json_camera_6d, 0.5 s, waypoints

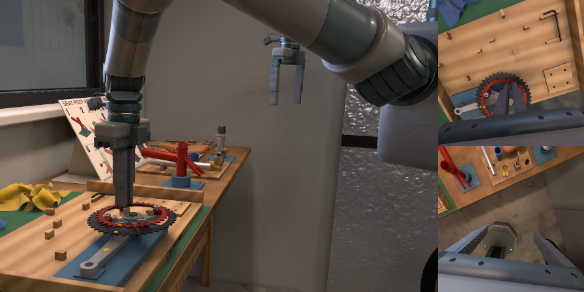R 222 -149 1243, -4 98 18, 68 -11 73, 128. L -200 111 794, -5 98 18, 37 -15 92, 10. Camera 1158, 4 -98 -18
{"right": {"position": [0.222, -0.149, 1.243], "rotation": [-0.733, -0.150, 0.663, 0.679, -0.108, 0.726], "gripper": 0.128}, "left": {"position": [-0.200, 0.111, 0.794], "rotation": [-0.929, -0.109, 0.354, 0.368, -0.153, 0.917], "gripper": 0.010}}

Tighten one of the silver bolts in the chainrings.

{"right": {"position": [0.222, -0.149, 1.244], "rotation": [-0.733, -0.150, 0.663, 0.679, -0.108, 0.727], "gripper": 0.128}, "left": {"position": [-0.200, 0.111, 0.794], "rotation": [0.005, -0.180, 0.984, 0.999, 0.045, 0.003], "gripper": 0.000}}
